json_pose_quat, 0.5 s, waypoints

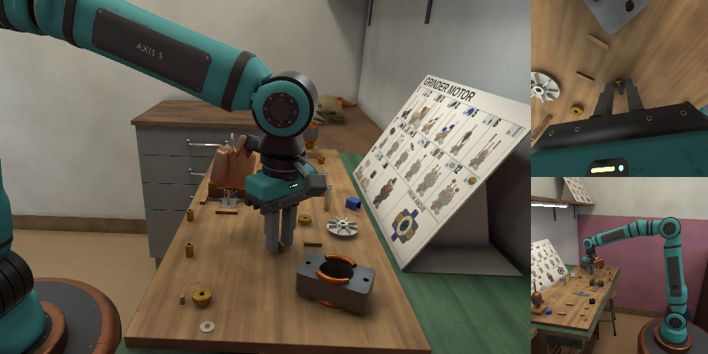R 708 23 37, -1 0 -100, -58 -82 0, 22. Camera 807 -484 357, -22 90 -38, 97 25 2
{"arm": {"position": [0.708, 0.023, 0.037], "rotation": [0.001, -0.953, 0.303, 0.004], "gripper": 0.022}}

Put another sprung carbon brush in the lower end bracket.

{"arm": {"position": [0.708, 0.022, 0.040], "rotation": [0.001, -0.951, 0.308, 0.003], "gripper": 0.000}}
